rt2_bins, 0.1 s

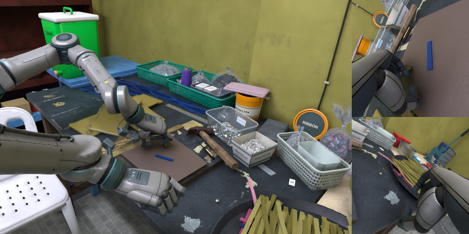R 591 -129 74, 33 6 -94, 93 -21 31, 14, tips 17 24 104, 17 70 105, 6 36 87, -9 31 78, -18 32 70. L 578 180 34, 0 26 -97, -100 -5 -2, 6, tips 17 -30 104, 18 -66 105, 6 -36 87, -9 -32 79, -18 -32 70. Camera 563 -543 511, 10 89 -45, 99 -10 2

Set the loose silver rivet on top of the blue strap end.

0 139 133 127 128 127 129 217 128 128 128 128 128 128 128 128 128 128 128 128 128 128 128 127 132 140 128 128 128 238 128 128 128 128 128 128 128 128 128 128 128 128 128 128 128
